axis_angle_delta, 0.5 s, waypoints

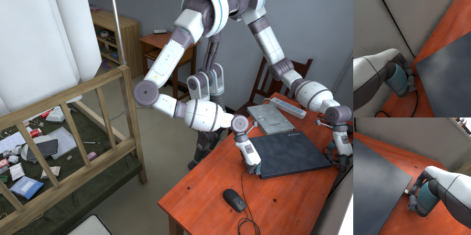R 514 -393 416, 5 5 -100, 88 -48 3, 2, tips 24 41 133, 27 72 135, 9 55 79. L 797 -53 409, 3 -5 -100, -81 58 -6, 0, tips 25 -47 133, 28 -70 135, 8 -55 79. Base. Camera 728 -1124 1323, -53 55 -64, 72 69 -1

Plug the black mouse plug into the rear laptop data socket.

right position: 0.0 0.0 0.0; gripper: 0.0; thumb: 0.1 0.9 -0.4; index: 0.2 -0.9 -0.4; middle: 0.0 0.0 0.0
left position: -0.3 -0.4 0.1; gripper: 0.0; thumb: 0.1 -0.7 -0.3; index: 0.2 0.8 -0.4; middle: 0.0 0.0 0.1
base: 0.0 0.0 0.0
